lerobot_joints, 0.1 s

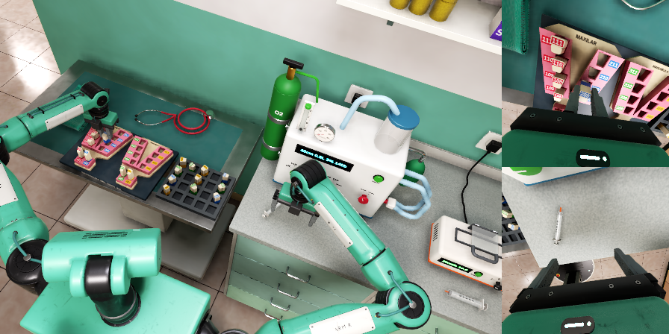R joints 105 55 -89 113 -76 99 -121, 512 -264 257, 0 0 -100, 0 -100 0, 110. L joints 94 61 -101 79 93 -83 24, 638 503 90, -1 0 -100, 12 -99 0, 21. Torso joints 528. Camera -79 -243 1248, 57 13 -81, 36 -93 11
{"right_j1.pos": 105.3, "right_j2.pos": 55.3, "right_j3.pos": -88.6, "right_j4.pos": 113.4, "right_j5.pos": -76.5, "right_j6.pos": 99.2, "right_j7.pos": -120.7, "right_grip.pos": 100, "left_j1.pos": 93.6, "left_j2.pos": 61.3, "left_j3.pos": -101.1, "left_j4.pos": 78.9, "left_j5.pos": 93.1, "left_j6.pos": -82.9, "left_j7.pos": 24.0, "left_grip.pos": 20, "t1.pos": 528.3}

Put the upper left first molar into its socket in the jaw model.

{"right_j1.pos": 105.3, "right_j2.pos": 55.3, "right_j3.pos": -88.6, "right_j4.pos": 113.4, "right_j5.pos": -76.5, "right_j6.pos": 99.2, "right_j7.pos": -120.7, "right_grip.pos": 100, "left_j1.pos": 93.6, "left_j2.pos": 61.2, "left_j3.pos": -101.0, "left_j4.pos": 79.1, "left_j5.pos": 93.1, "left_j6.pos": -83.0, "left_j7.pos": 24.3, "left_grip.pos": 16, "t1.pos": 528.3}
